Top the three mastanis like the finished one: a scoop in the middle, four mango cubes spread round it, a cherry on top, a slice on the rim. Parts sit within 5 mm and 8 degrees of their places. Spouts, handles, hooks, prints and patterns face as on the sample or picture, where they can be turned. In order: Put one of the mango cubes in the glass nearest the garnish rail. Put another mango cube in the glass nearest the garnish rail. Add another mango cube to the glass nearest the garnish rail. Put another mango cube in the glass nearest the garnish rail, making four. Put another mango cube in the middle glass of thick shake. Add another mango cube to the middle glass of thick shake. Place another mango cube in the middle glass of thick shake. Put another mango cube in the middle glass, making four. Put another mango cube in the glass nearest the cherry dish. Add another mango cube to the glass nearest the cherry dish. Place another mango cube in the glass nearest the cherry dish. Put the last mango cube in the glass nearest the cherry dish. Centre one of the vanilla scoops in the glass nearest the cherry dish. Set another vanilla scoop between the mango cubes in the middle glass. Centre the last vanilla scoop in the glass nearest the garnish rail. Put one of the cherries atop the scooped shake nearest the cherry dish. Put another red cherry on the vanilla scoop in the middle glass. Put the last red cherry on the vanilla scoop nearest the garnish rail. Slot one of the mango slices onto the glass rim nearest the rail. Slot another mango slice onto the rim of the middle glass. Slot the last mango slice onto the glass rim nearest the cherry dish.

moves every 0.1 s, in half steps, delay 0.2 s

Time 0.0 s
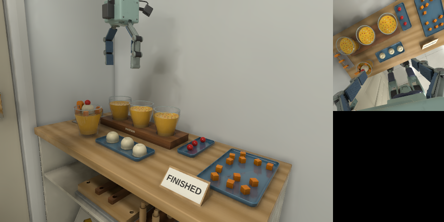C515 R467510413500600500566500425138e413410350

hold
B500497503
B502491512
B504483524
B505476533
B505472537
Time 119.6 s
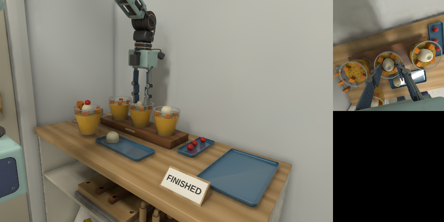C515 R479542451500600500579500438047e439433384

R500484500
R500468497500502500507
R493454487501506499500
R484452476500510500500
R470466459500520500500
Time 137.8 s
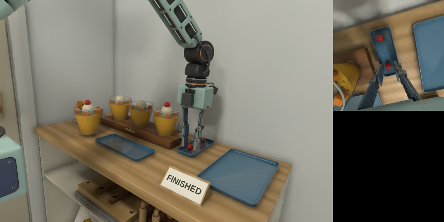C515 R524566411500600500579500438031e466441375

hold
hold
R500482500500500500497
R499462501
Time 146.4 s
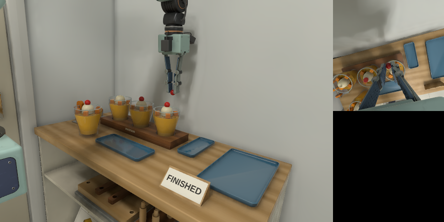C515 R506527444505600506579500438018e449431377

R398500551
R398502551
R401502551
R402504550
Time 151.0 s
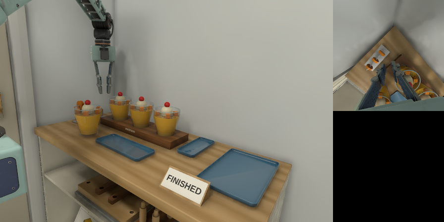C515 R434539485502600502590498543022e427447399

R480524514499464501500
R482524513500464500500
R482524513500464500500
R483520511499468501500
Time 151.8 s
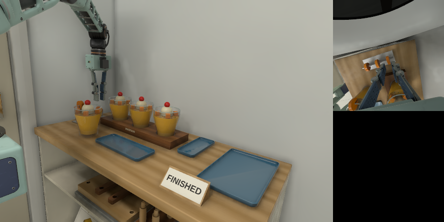C515 R427549490500600500560500580022e427457405

R500500500
hold
R500502500
R499514501501498501500
R499526501501496501500
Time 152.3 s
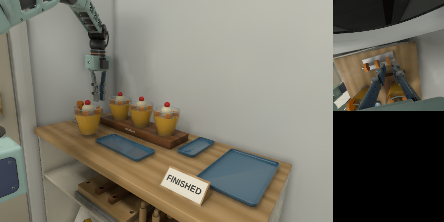C515 R426549491500600500558500581022e427458405

R499532501501496501500
R499532501
R499528501
R499520501
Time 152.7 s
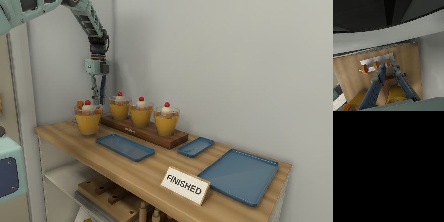C515 R426555491499600501556500583022e427459406

R500512500
hold
R500502500
hold
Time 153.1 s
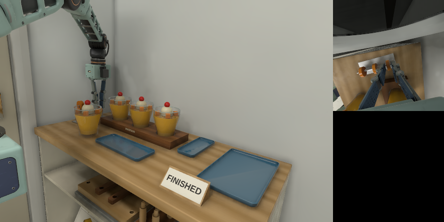C515 R426559491499600501556500583022e428461407

R500500500500498500489
hold
R500500500
hold
hold
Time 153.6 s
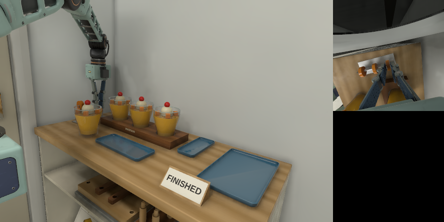C515 R426559491499600501555500583012e428461407

hold
R500484500
R500466500
R501444499
R506430494
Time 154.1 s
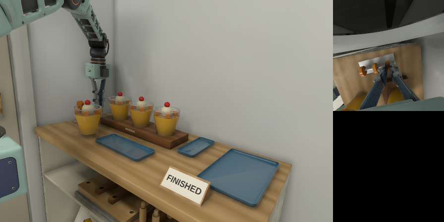C515 R426557491499600501555500583011e428461407

R520422486500502500500
R534420477
R548428466499504501500
R559436457499504501500e520448460
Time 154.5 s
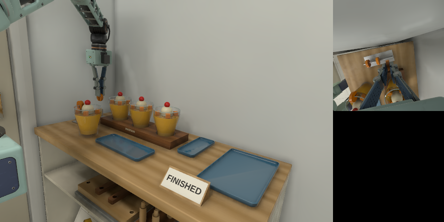C515 R429541489499600502556499583011e428454403

R568444452499504501500
R569450450499504499500
R575468448499504499500
R578484445500504500500
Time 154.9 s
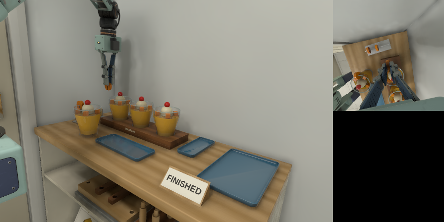C515 R442527480499600502558500581011e433442394

R576494446499504501500
R566498450497504500500
R547500465499504499500
R531500477
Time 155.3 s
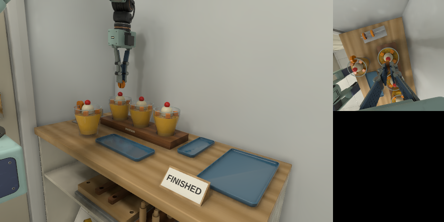C515 R458524468498600501561500579011e439434384

R516500490
hold
hold
hold
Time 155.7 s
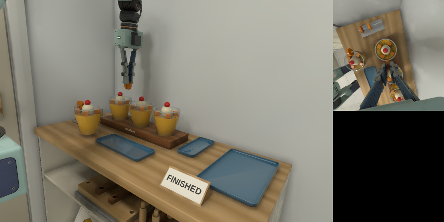C515 R464524463499600501562500578011e442432381

R500518500
R500538500
R500550500
R500552500
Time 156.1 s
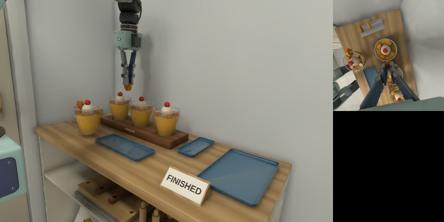C515 R464527463499600501562500578011e442432381

R500542500
R500530500
R500518500
R500510500500500500507
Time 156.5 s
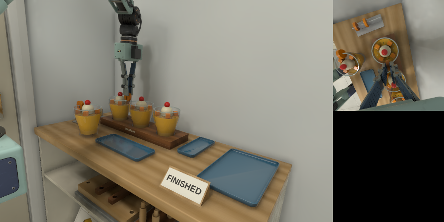C515 R464537464499600501562500578011e443435384

R500504500
hold
hold
hold
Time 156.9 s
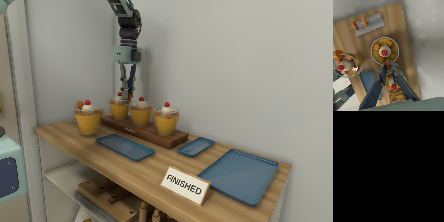C515 R464539463499600501562500578018e443435384

hold
R499482501499500499500
R499466501
R500468500499500499500
R500482500
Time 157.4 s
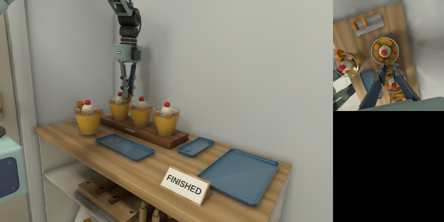C515 R464536464500600501562500578018e443435384

R500494500
R500498500
R500500500500500500482
hold
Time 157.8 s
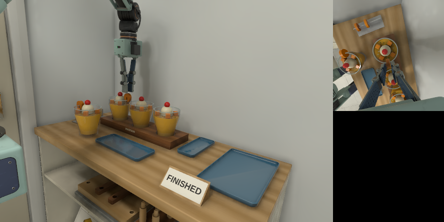C515 R464532464500600500562500578018e442434383

hold
hold
hold
R500506500
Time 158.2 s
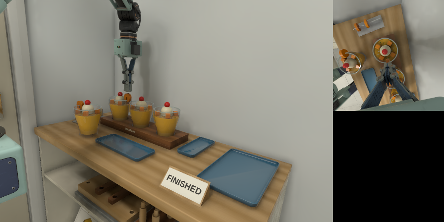C515 R464532464500600500562500578000e442434383

R500512500
R500516500
R500516500
R500516500
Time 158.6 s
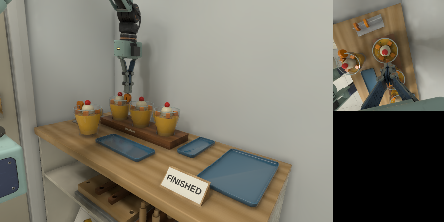C515 R464534464500600500562500578000e442434384

R500516500
R500510500
hold
hold
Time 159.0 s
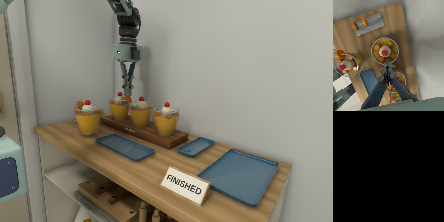C515 R464537464500600500562500578000e443435384

R500486500
R497466500500500500516
R484454507
R463454514500498500500
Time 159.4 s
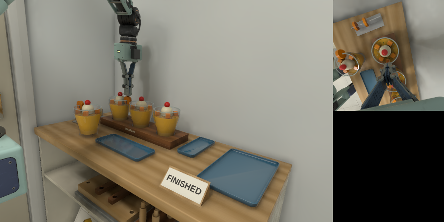C515 R464535464500600500562500578000e443435384

R434478527500496500500
R414502535500496500500
R404520537499496499500
R402530538500496500500
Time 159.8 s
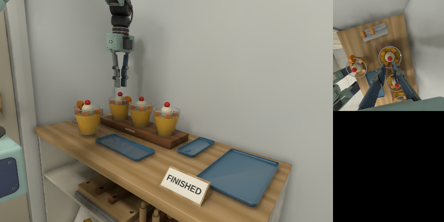C515 R453528468500600500561500580022e439433384

R410546537500496500500
R417562533500496500500
R424568531501496501500
R434560527501496501500
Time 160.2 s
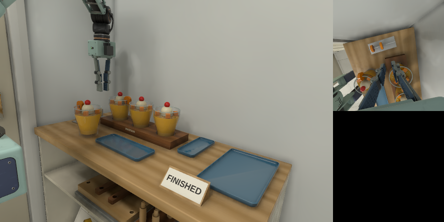C515 R433537476501600499558500581022e431439391

R452544520
R469530511501498501500
R487514504
hold
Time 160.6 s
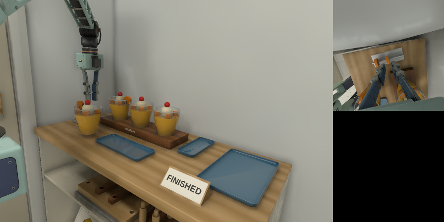C515 R420548481500600500556500583022e425447399

hold
R500512500
R500526500
R500534500
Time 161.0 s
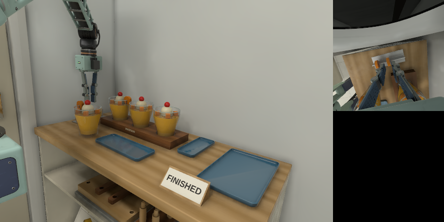C515 R419550481500600500556500583022e425448400

R500530500
R499526499
R500520500
R500512500
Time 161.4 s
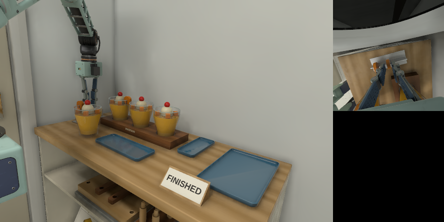C515 R419556481500600500556500583022e425450401

R500506500
hold
hold
R501500499500500500488
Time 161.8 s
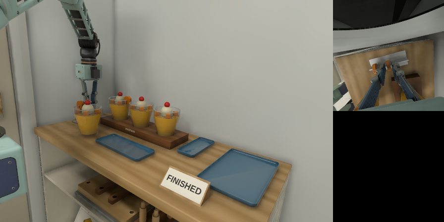C515 R419559481500600500556500583022e425451402

hold
R500500500
hold
hold
hold
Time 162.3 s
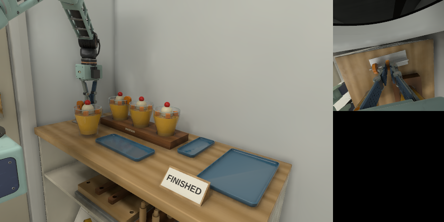C515 R419559481500600500556500583011e425451402

R500484500
R500462500
R504438499
R511420494500502500500
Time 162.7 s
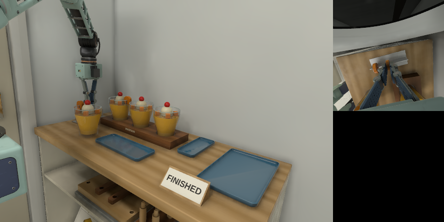C515 R419557481500600500556500583011e425451401

R530416484
R549420473
R566430465500502500500
R576438460
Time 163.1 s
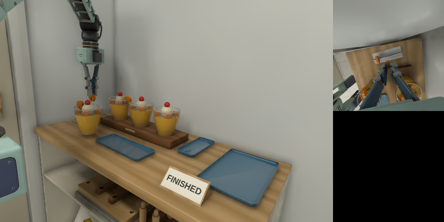C515 R424540479500600500557500583011e426443396

R582448457497502500500
R585460455497504500500
R589474453e523472463
R595486450500502500500
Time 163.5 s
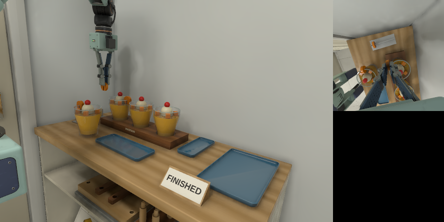C515 R440527470500600500558500582011e433434386

R595496450499502499500
R595500450499504499500
R595500450
R592500450500502500500
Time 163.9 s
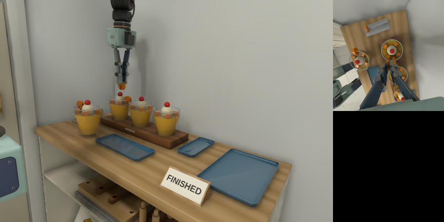C515 R461524459500600500560500580011e439429378

R590500452
R583500456499502499500
R561500467499502499500
R538500479
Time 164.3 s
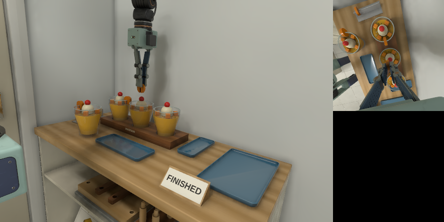C515 R481524448500600500561500579011e446427372

R517500491
hold
R500500500
hold
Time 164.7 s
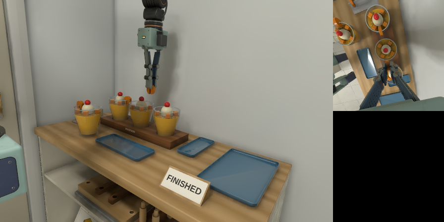C515 R488524444500600500562500579011e449427370

R500502500
R500518500500502500500
R500536500
R501550501
R500552500
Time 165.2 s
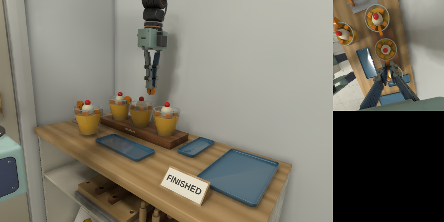C515 R488526444500600500562500578011e449427371

R500542500
R500530500
R500518500
R500512500500500500507
